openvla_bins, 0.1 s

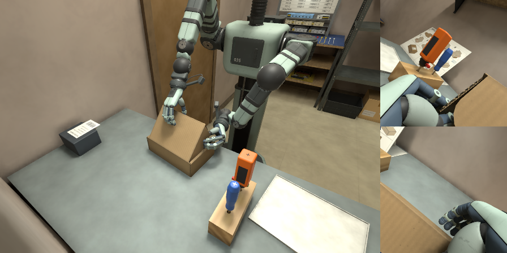R -45 -29 739, 21 87 44, -63 47 -62, 52, tips 13 6 104, 18 70 105, 4 71 105, -11 70 102. L 57 56 708, -85 36 -39, -53 -51 68, 0, tips 12 -29 104, 18 -41 105, 3 -41 103, -11 -41 102. Base. Camera 1391, -2 -79 -61

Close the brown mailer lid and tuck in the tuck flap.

128 129 128 127 126 130 154 128 128 128 128 128 128 128 128 128 128 128 128 128 128 128 128 128 128 0 128 128 128 128 128 128 128 128 128 128 128 128 128 128 128
